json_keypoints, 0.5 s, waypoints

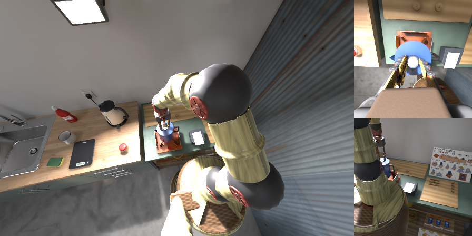R 423 232 1139, 0 0 -100, 19 -98 0, 39. Base. Camera 43 188 1899, 50 -6 -87, -11 -99 0
{"arm": {"points": [422.9, 231.7, 1259.3, 417.1, 260.4, 1139.2, 428.2, 202.7, 1139.3]}, "base": [0.0, 0.0, 0.000]}

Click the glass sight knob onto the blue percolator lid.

{"arm": {"points": [422.1, 231.2, 1285.1, 416.4, 260.1, 1165.1, 428.3, 202.5, 1165.1]}, "base": [0.4, 0.3, 0.000]}
